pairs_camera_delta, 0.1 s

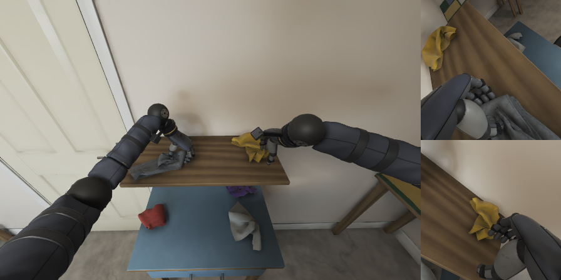R 198 49 577, 0 73 68, -1 -68 73, 55, tips 15 12 124, 21 82 125, 4 82 125, -12 82 121, -28 84 109. L -132 82 701, -25 73 64, -97 -21 -14, 43, tips 15 -17 124, 21 -74 125, 4 -75 125, -13 -76 122, -27 -79 109. Base. Head 0 38. Camera 1638, 0 -79 -62

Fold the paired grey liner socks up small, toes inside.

R: position x=-1 y=+0 z=+1 grip=-1 thumb thumb_x=+0 thumb_y=+0 thumb_z=+0 index index_x=+0 index_y=+0 index_z=+0 middle middle_x=+0 middle_y=+0 middle_z=+1 little little_x=-1 little_y=+0 little_z=+0 | L: position x=-4 y=+2 z=+2 rotation rx=-0.1 ry=+0.1 rz=+0.3 grip=-7 thumb thumb_x=+0 thumb_y=-3 thumb_z=+0 index index_x=+0 index_y=+4 index_z=+0 middle middle_x=+0 middle_y=+5 middle_z=+0 ring ring_x=+0 ring_y=+5 ring_z=+0 little little_x=+0 little_y=+4 little_z=+0 | base forward=+0 left=+0 turn_left=+0.0 | head pan=+0.1 tilt=-0.1
